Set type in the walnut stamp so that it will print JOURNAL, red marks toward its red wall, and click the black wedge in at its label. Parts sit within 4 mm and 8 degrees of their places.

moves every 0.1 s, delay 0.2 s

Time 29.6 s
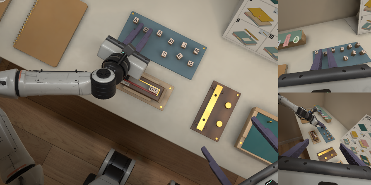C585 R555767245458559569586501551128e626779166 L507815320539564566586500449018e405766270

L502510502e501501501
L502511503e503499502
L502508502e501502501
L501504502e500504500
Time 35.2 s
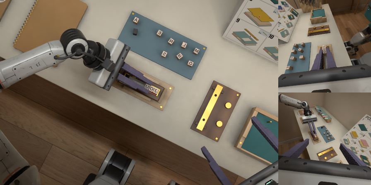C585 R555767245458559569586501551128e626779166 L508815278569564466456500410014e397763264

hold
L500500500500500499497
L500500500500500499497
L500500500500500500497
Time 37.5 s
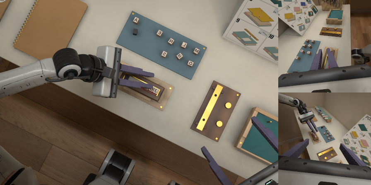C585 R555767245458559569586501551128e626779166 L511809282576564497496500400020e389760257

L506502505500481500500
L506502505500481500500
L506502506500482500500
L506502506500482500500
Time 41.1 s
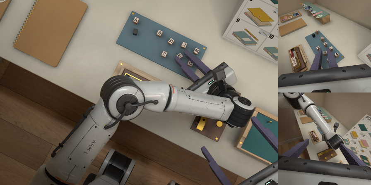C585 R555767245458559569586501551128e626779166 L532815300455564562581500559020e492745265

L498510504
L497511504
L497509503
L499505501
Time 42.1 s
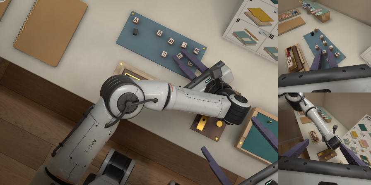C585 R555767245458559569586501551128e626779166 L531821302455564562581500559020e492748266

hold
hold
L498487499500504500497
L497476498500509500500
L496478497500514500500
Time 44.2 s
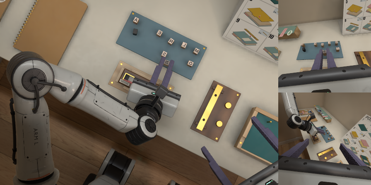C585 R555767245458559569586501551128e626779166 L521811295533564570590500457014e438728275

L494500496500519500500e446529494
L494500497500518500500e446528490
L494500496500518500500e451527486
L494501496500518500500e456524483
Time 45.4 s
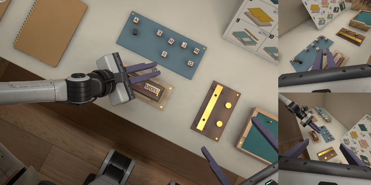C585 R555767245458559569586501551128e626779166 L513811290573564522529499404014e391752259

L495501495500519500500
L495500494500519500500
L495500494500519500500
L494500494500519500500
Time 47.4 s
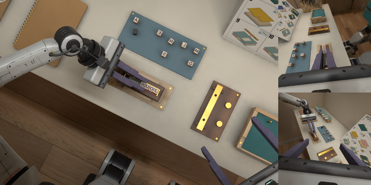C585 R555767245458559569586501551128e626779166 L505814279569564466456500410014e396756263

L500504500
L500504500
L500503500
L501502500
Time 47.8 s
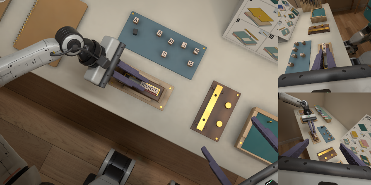C585 R555767245458559569586501551128e626779166 L505815279569564466456500410014e396756264

hold
hold
L500501500500501500510
L500501500500501500506
hold
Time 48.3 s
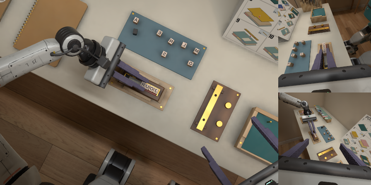C585 R555767245458559569586501551128e626779166 L505816279569564466456500410014e396756264

hold
hold
hold
L500498500
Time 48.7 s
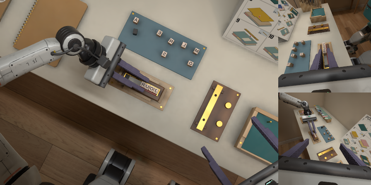C585 R555767245458559569586501551128e626779166 L506816279569564466455500410020e397756264

L498488501
L496479503e497493497
L497483504e498492498
L501491506
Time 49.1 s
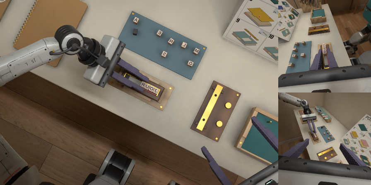C585 R555767245458559569586501551128e626779166 L505811280569564466455500410020e396755263

L506497512500502500500
L511499520500504500500
L518505530500505499500
L524509538499506499500
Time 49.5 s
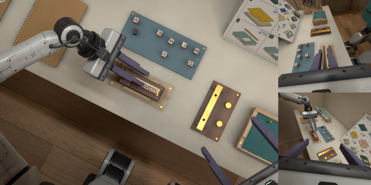C585 R555767245458559569586501551128e626779166 L507809285568564464453500412020e401753267

L526510541499506499500
L525510540500506499500
L521509535500505499500
L519508531500504499500
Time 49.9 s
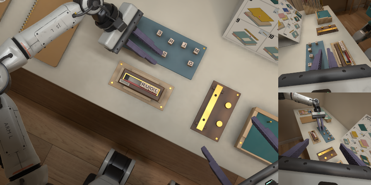C585 R555767245458559569586501551128e626779166 L517813303565562456444499417020e423757278

L517507527501504500500
L510505516501502500500
hold
hold
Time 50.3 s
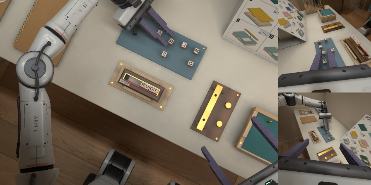C585 R555767245458559569586501551128e626779166 L524816313563561452439500421020e443762282

hold
L501503501
L501507500
L503511498
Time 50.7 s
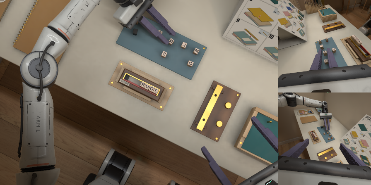C585 R555767245458559569586501551128e626779166 L524816313563562453440500420020e443762282

L504513497
L503510497
L501506499
L501502500
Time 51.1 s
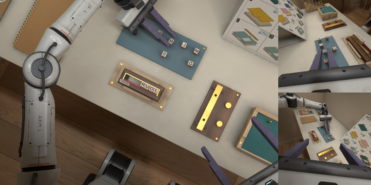C585 R555767245458559569586501551128e626779166 L525821312563562453440500420020e444764282

Le501497500
L500500500
L500500500500500500491
hold
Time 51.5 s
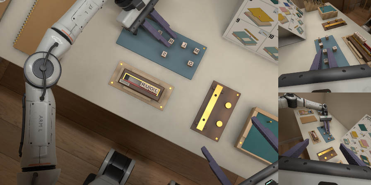C585 R555767245458559569586501551128e626779166 L525821312563562453440500420020e444764282

hold
hold
hold
hold
hold
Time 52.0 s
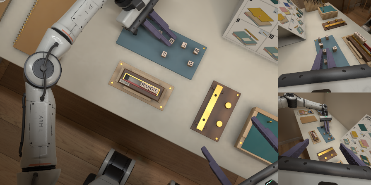C585 R555767245458559569586501551128e626779166 L525821312563562453440500420014e444764282

L500500500500500500497
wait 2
L499487499
L497475497
L494476494500499500500
L491485490500498500500
L484492483500496500500
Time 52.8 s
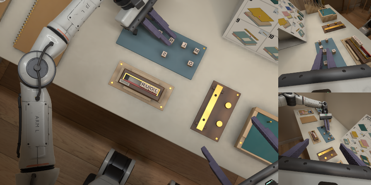C585 R555767245458559569586501551128e626779166 L524814311563562453441500420014e439760282

L477495476500494500500
L471498470500493500500e443490483
L469499465499493500500
L469500463499494500500
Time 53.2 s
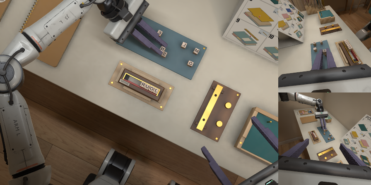C585 R555767245458559569586501551128e626779166 L517811303566562458447501415014e424757279

L470501464500495500500
L477503466500497500500
L485503471499499500500
L493503483499500500500
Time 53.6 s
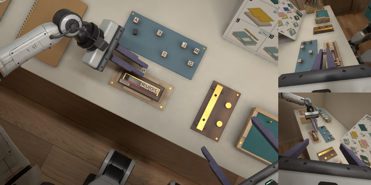C585 R555767245458559569586501551128e626779166 L504812287570562465455501411014e400755267

hold
hold
hold
L501502499
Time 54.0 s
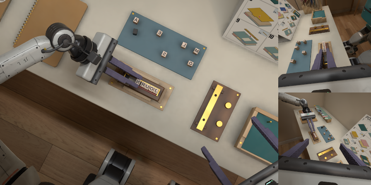C585 R555767245458559569586501551128e626779166 L501813281571562466456500410014e394756261

L501504498
L500504499
L500503500
hold
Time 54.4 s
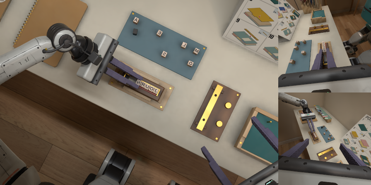C585 R555767245458559569586501551128e626779166 L501814281570562465456500410014e394757262

L501502501
L500503501
L500505500
L500505500
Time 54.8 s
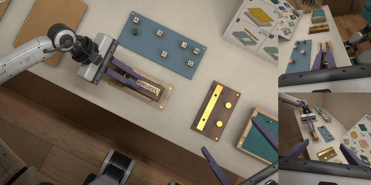C585 R555767245458559569586501551128e626779166 L502815281570562465456500410014e394757262

L500504500
hold
hold
L500500500500500500506
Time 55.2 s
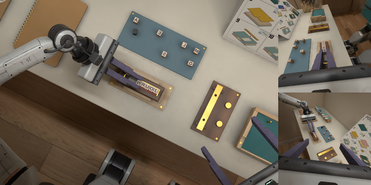C585 R555767245458559569586501551128e626779166 L502816281570562465456500410014e394757262

hold
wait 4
L500498500
L498490502
L496482504
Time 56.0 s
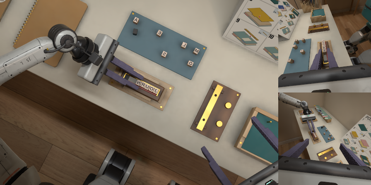C585 R555767245458559569586501551128e626779166 L502816281570562465456500410020e394757262

L496484506e500492499
L498490508e501494501
L499495516
L498500526
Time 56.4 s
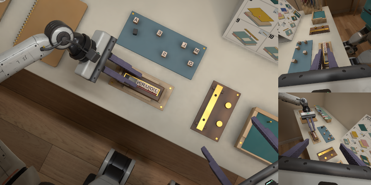C585 R555767245458559569586501551128e626779166 L500810283570562465456500410020e394755262

L498503535
L499505541
L499507544
L499508544
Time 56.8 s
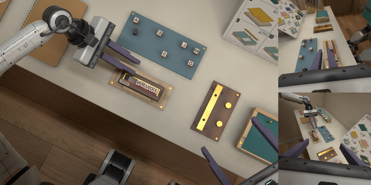C585 R555767245458559569586501551128e626779166 L499810296570562465455500410020e401756268

L499507544e534502518
L498507543
L498506540
L499506535
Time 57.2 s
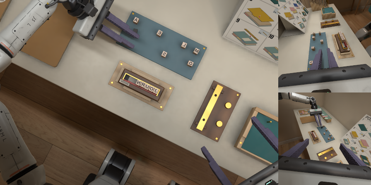C585 R555767245458559569586501551128e626779166 L498813315570561464455500411020e416757276

L500504528
L499503516
hold
hold
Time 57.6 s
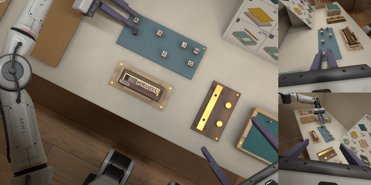C585 R555767245458559569586501551128e626779166 L498815327570561464455500411020e429761280

hold
L502503500
L503507500
L504511499
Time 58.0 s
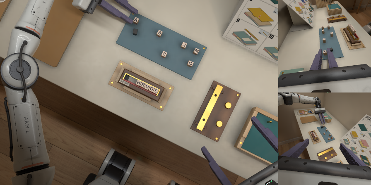C585 R555767245458559569586501551128e626779166 L498815329570562465456500410020e431762281

L505513498
L504510498
L502506499
hold
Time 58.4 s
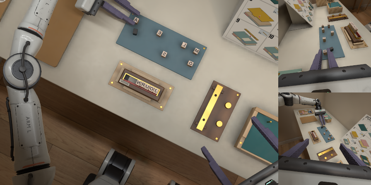C585 R555767245458559569586501551128e626779166 L499820328570562465456500410020e432764281

hold
L500500500500500500491
hold
hold
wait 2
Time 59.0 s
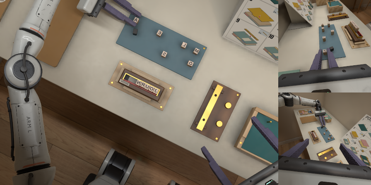C585 R555767245458559569586501551128e626779166 L500821328570562465456500410020e432764281

hold
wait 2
L500487498
L500475495
L500476491
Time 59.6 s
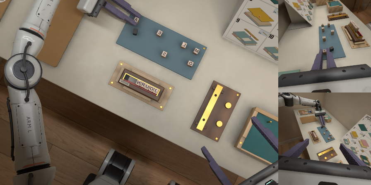C585 R555767245458559569586501551128e626779166 L500819328570562465456500410014e431763280

L500484484
L499492472
L499496459e457490484
L499498451e456492480
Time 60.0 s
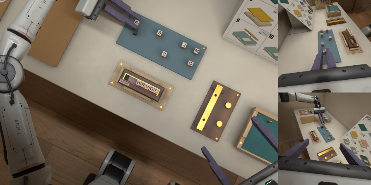C585 R555767245458559569586501551128e626779166 L500812320570562465456500410014e419758277

L499499447e461493479
L499500447
L499500448499500500500
L496502454
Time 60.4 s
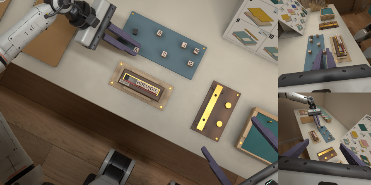C585 R555767245458559569586501551128e626779166 L500811298571562466456501410014e401755268

L494504464
L496503480
L498502493
hold
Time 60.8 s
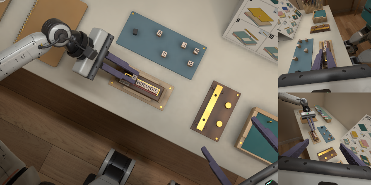C585 R555767245458559569586501551128e626779166 L498812283571562466457500410014e393756261

L500500500
hold
L501502500
L501504500
L500505500
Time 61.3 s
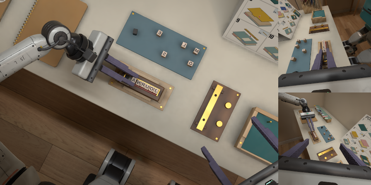C585 R555767245458559569586501551128e626779166 L498812282571562465456500410014e393756261

L500504500
hold
L501501501
L501503501
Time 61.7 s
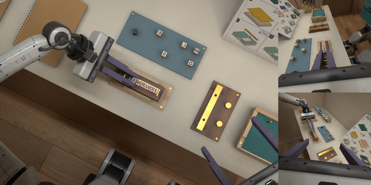C585 R555767245458559569586501551128e626779166 L499814282571562465456500410014e393757261

L500505500
L500504500
L500503500
hold
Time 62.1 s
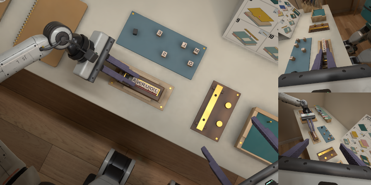C585 R555767245458559569586501551128e626779166 L499816283571562465456500410014e393757261

L500501500
hold
hold
L500500500500500500510
L500500500500500500506
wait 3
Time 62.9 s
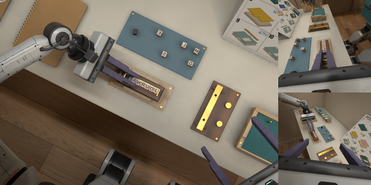C585 R555767245458559569586501551128e626779166 L499816283571562465456500410014e393757261

hold
L499495501
L498485502
L498482503
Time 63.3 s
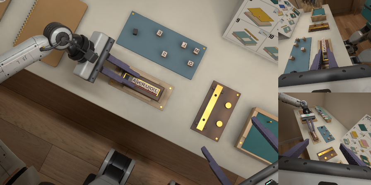C585 R555767245458559569586501551128e626779166 L499815283571562465456500410020e393757261

L501487503
L505493506
L510497509500499500500
L518500514
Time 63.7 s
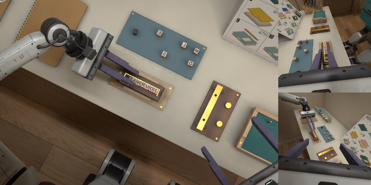C585 R555767245458559569586501551128e626779166 L499810284571562466456500410020e393756261

L528503521500499500500e528494521
L534506525500499500500
L536507527500498500500
L536508526
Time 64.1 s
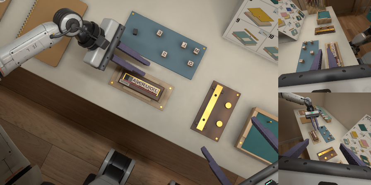C585 R555767245458559569586501551128e626779166 L510811293571562466457500410020e405754270

L536508526501498499500
L536507526501497499500
L536507527
L528505521500498500500
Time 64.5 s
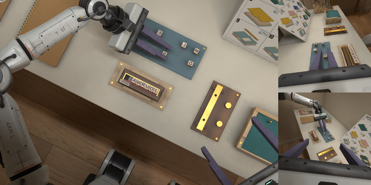C585 R555767245458559569586501551128e626779166 L524814303572561468459500409020e417756276

L514503510
hold
hold
L499500500
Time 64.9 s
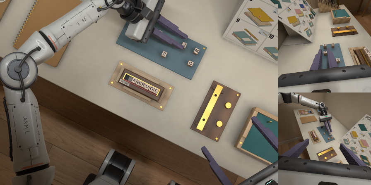C585 R555767245458559569586501551128e626779166 L533815310573561469461499408020e431759281

hold
hold
L499500500
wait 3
L501503500e502499500
